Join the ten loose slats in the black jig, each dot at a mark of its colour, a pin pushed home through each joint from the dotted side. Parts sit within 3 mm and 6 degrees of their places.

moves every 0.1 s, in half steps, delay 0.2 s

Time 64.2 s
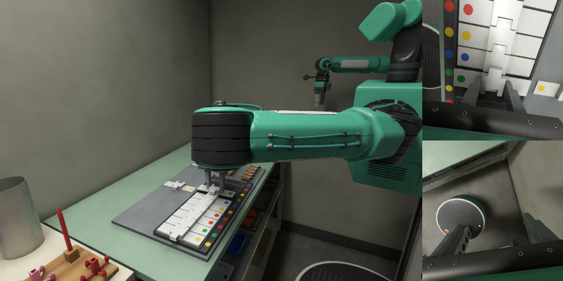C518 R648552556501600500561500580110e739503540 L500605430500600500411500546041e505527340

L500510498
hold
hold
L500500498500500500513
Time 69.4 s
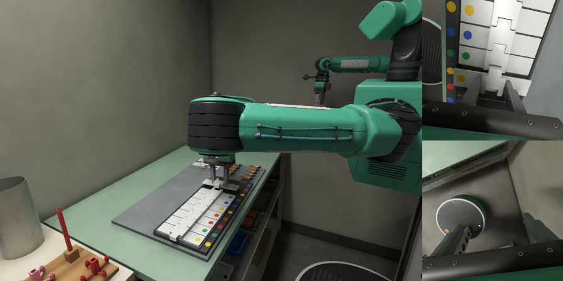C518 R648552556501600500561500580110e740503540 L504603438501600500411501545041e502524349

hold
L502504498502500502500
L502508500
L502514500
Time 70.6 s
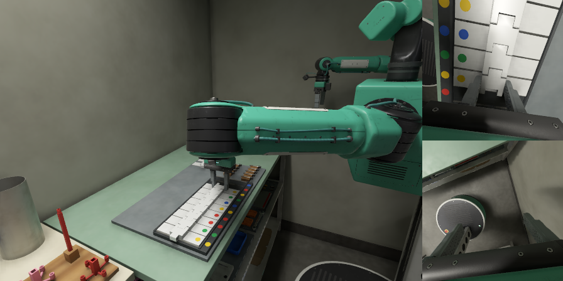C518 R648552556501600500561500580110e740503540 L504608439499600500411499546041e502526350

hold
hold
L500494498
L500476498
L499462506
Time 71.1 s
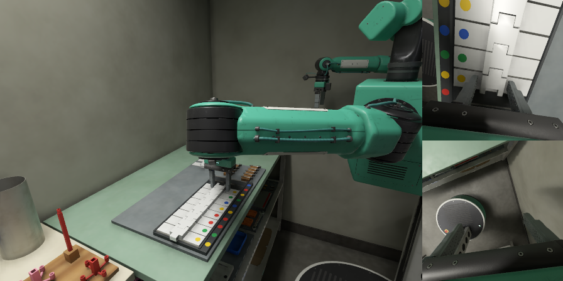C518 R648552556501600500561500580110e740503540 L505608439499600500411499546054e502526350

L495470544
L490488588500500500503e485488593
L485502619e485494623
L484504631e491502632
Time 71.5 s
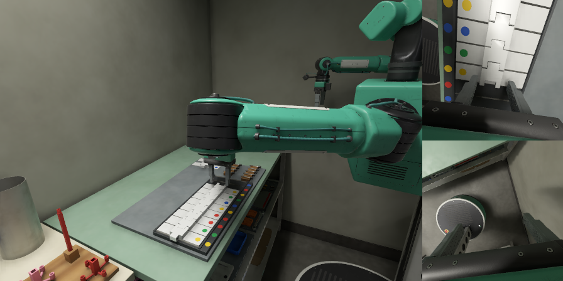C518 R648552555501600500561500580110e740503540 L504603442499600501411499546054e502524352

L483504635e500510632
L485504633e509514635
L483506635e518520632
L483506635e528526634
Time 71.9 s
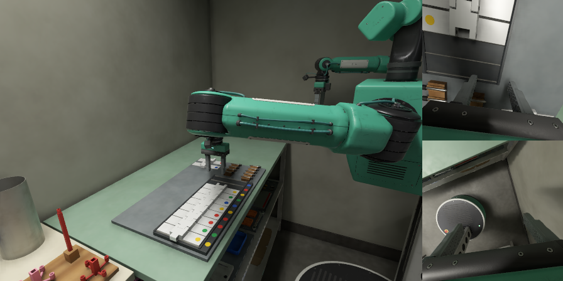C518 R648553556501600500561500580110e740503540 L500604469500600500411500546057e500524379

L483506635e538530631
L484504627e549526629
L487502599e546524604
L491502567
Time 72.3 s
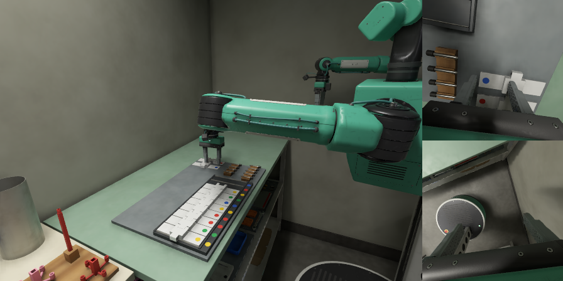C518 R648552556501600500561500580110e740503540 L496605501500600500411500546057e508530414

L493498531
L497498508
hold
L500498498502500500500
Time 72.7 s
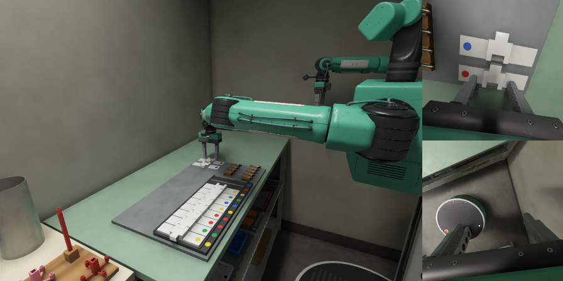C518 R648553556501600500561500580110e740503540 L495606514500600500411500546057e513533424

L500500498
L501510496
L499520496
L499524496
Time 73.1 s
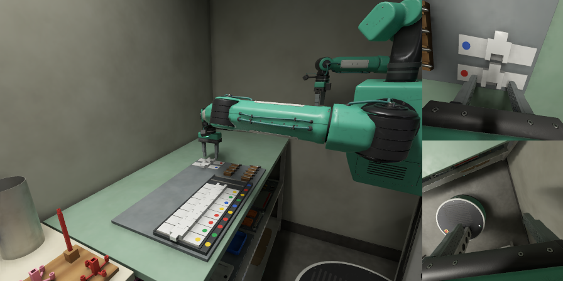C518 R648552556501600500561500580110e740503540 L495606514500600501411499546057e513533424

L500518498
L502510498
L500504498502500500474
hold
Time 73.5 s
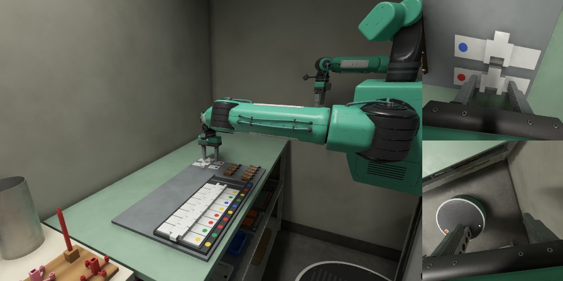C518 R648552556501600500561500580110e740503540 L494611514500600501411499546057e513536424

hold
hold
L501494496
L501472496
L501448492
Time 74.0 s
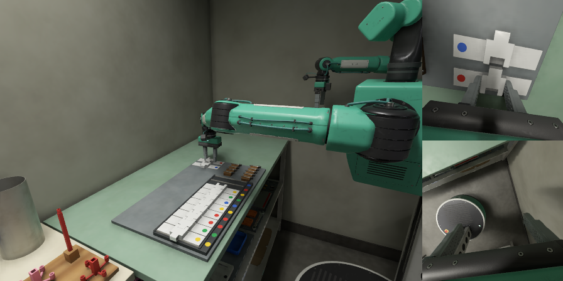C518 R648552556501600500561500580110e740503540 L494611514500600501411499546041e512536424

L508448461
L516466424
L521484392
L525494378498500498500
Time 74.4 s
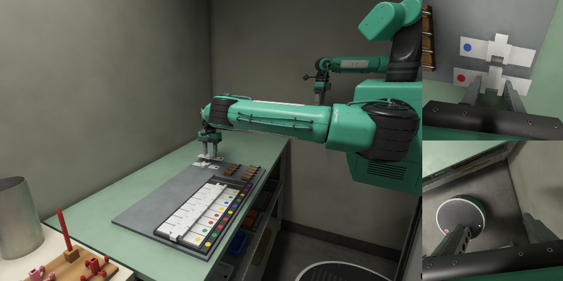C518 R648553556501600500561500580110e740503540 L495604511499600501411499546041e510531420

L528500371e467480386
L528502371e476480385
L528500371
L528500373
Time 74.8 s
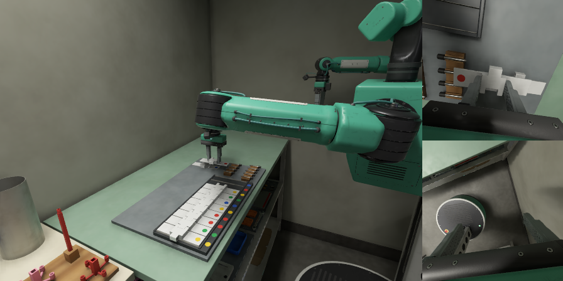C518 R648552556501600500561500580110e740503540 L500602488499600501411499546041e502526396

L528500375
L524502382
L521502406
L514500435
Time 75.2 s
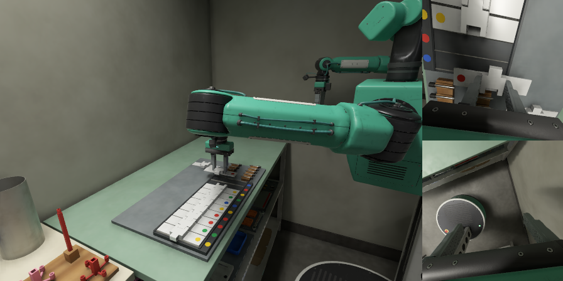C518 R648552556501600500561500580110e740503540 L506602462499600501411499546041e500523371

L507500467
L502500488498500500500
hold
hold
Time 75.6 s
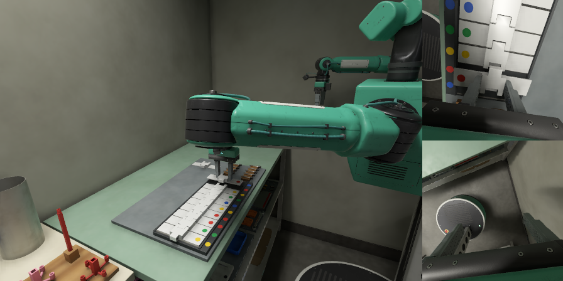C518 R648552556501600500561500580110e740503540 L509603447500600501411499546041e501524358

L502504498e499498504
L500510498e499500506
L500516498e499504508
L500520498
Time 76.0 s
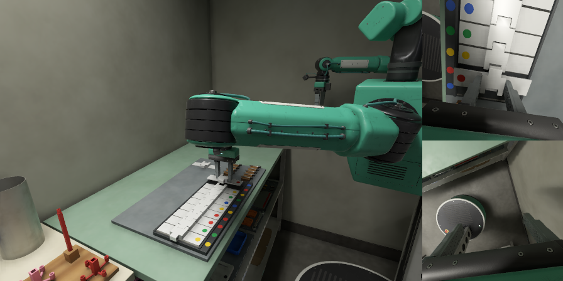C518 R648552556501600500561500580110e740503540 L509603447500600500411500546041e501524358

L500520498
L500516498
hold
hold
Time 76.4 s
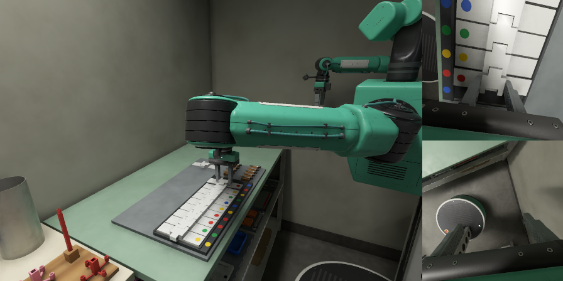C518 R648552556501600500561500580110e740503540 L509608447500600500411500546041e500525359

hold
L500500498500500500513
hold
hold
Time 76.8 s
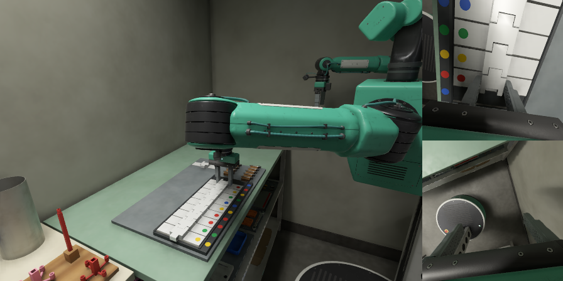C518 R648552556501600500561500580110e740503540 L509608447499600500411499546045e500525359

hold
L502488498
L502468498
L493462519
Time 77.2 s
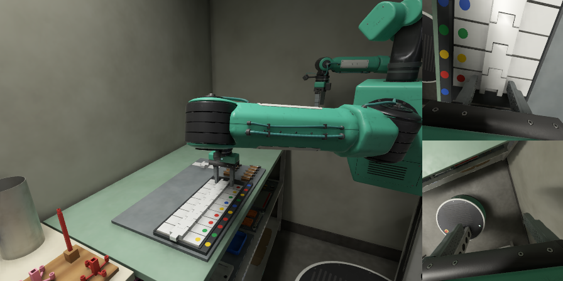C518 R648552556501600500561500580110e740503540 L509608447500600500411500546054e500526359

L477478557
L463498593500500500503
L458506613e497504613
L455506618e503506620
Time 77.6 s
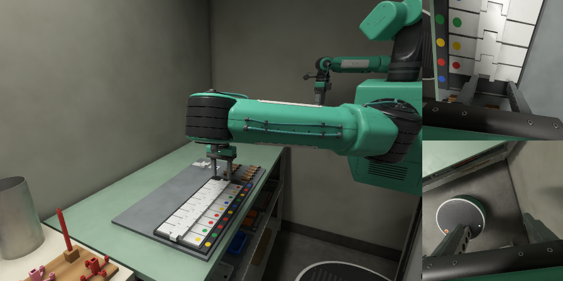C518 R649552555501600500561500580110e740503540 L506603455500600500411500546054e500524363

L455504620
L455506620502500500503
L455506618
L460506603
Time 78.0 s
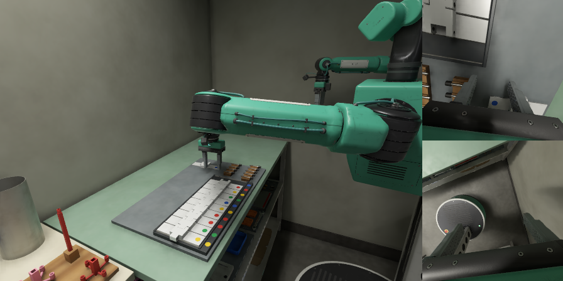C518 R648552556501600500561500580110e740503540 L495605484500600500411500546057e501527394

L470504576
L483502542
L494498515
hold
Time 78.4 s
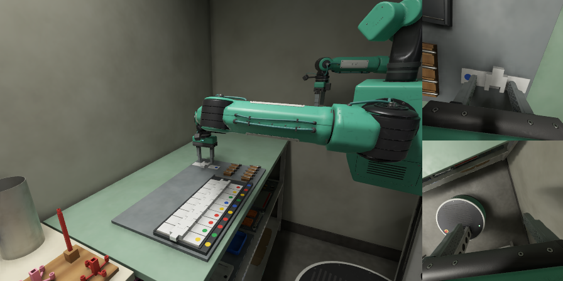C518 R648553556501600500561500580110e740503540 L488606501501600500411500546057e506531411

hold
hold
hold
L498498498
L499498496
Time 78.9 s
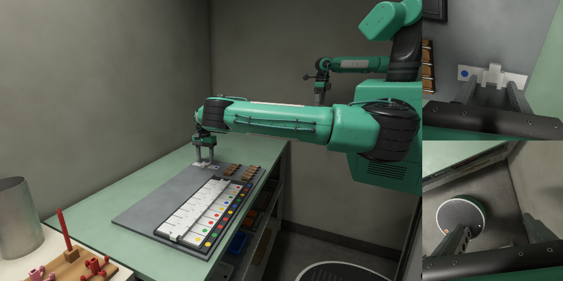C518 R648552556501600500561500580110e740503540 L488606501500600501411500546057e506531411

L499498496
hold
hold
hold
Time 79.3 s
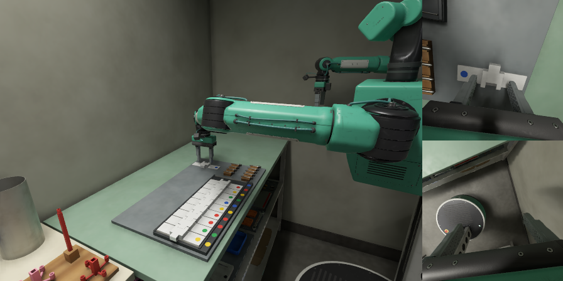C518 R648552556501600500561500580110e740503540 L488606501500600501411500546057e506531411

L502510498
L502522498
L501524496
L501518496
L500510498
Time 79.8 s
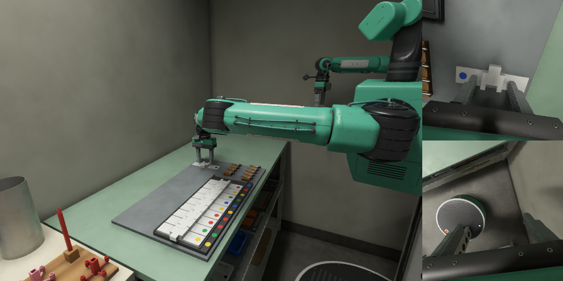C518 R648552556501600500561500580110e740503540 L488609501500600501411500546057e507533412

L500504498500500500474
hold
hold
hold
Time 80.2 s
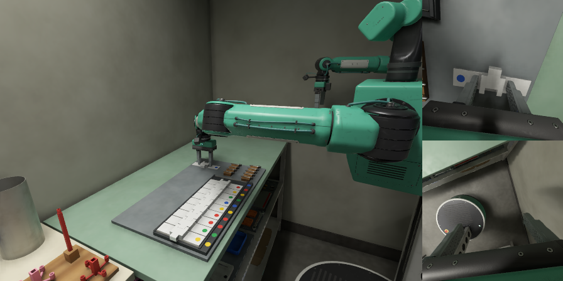C518 R648552556501600500561500580110e740503540 L488611501500600501411500546042e507534412

L500494498
L500472498
L503448492
L518450464
L535468433e480462434
